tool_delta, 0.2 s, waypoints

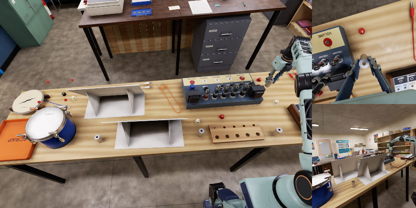R 703 823 730, 2 100 1, 100 -2 5, 31. Base. Camera 945, -5 82 57, 100 6 0

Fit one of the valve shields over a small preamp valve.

R513460463500500500491 B500500500
